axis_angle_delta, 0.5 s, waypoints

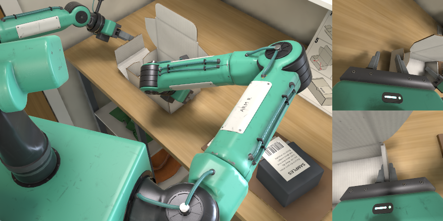R 603 -76 25, 53 -31 -79, -48 -88 2, 9. L 759 196 85, 44 -54 -71, -46 -82 34, 46. Base. Camera -168 -352 909, 59 28 -76, 33 -94 -9

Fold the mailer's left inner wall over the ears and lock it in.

right position: 0.2 -0.1 -0.5; rotation: -0.70 -0.70 -0.13 2.0; gripper: 0.8
left position: -3.6 -6.6 1.7; rotation: 0.04 0.66 -0.75 0.4; gripper: 4.6
base: 0.0 0.0 0.0
